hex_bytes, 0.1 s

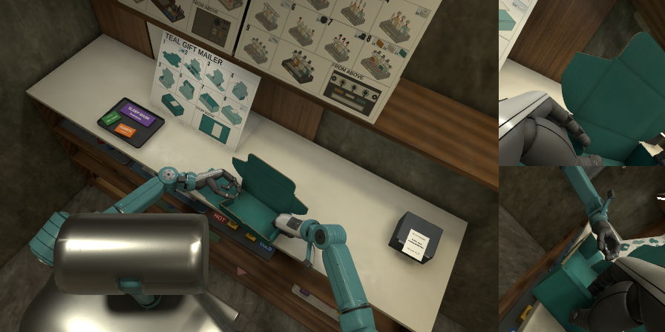R 156 1103 449, -3 98 19, -80 -14 59, 0, tips 16 47 123, 16 67 125, 7 45 62. L 3 1086 573, 79 20 -58, -59 0 -80, 7, tips 18 -30 124, 16 -62 125, 6 -43 73. Base. Camera 1945, 4 85 53, 100 -5 0

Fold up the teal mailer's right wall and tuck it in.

80A7ED7F87F980A7D2FFF80080080080080080080080080080482F8098307FE7F4DC380080080080080080080080280C800800800
